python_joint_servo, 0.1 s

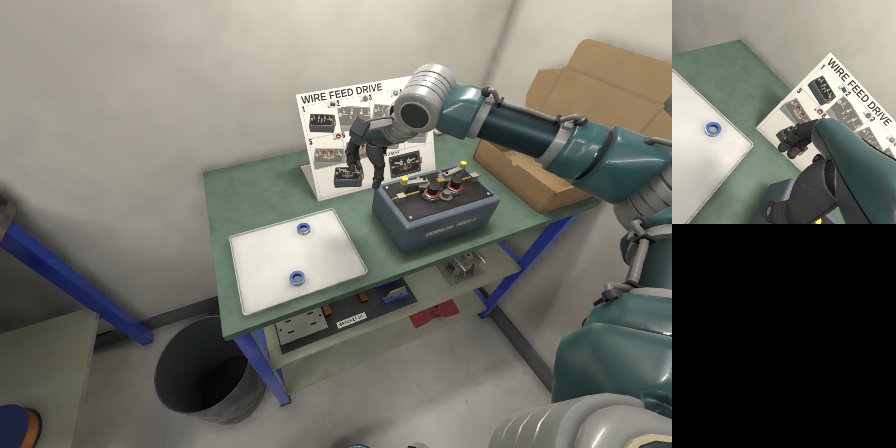R joints 93 69 -87 107 75 -63 31, 562 -266 1065, -1 0 -100, 98 18 -1, 60, tips 15 10 124, 24 84 125, 6 84 125, -10 41 66, -22 39 60. Torso joints 723. Camera 127 -33 1443, 63 -24 -74, -36 -93 0
arm.servo_j([1.627, 1.209, -1.518, 1.874, 1.301, -1.108, 0.546])
arm.gripper.move(0.060)
arm.move_thumb(0.015, 0.010, 0.124)
arm.move_index(0.024, 0.084, 0.125)
arm.move_middle(0.006, 0.084, 0.125)
arm.move_ring(-0.010, 0.041, 0.066)
arm.move_little(-0.022, 0.039, 0.060)
torso.move(0.723)

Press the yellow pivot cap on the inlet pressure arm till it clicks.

finish()
